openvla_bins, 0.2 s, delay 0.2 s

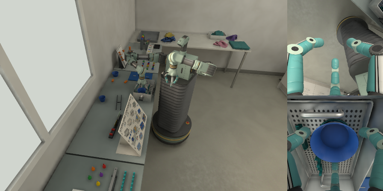R -19 -58 1775, -1 78 63, -75 -42 51, 107, tips 0 -62 147, 53 30 147, -54 31 147. L 235 -108 1420, -1 78 63, -82 -37 44, 54, tips 0 35 146, 30 -17 146, -30 -17 146. Base. Camera 1143, 2 -78 -63

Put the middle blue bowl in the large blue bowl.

128 117 119 128 128 128 193 128 128 128 128 128 128 128 128 128 128 128 128 128 128 128 96 128 128 128 128 128 128 128 128 128 128 128 128
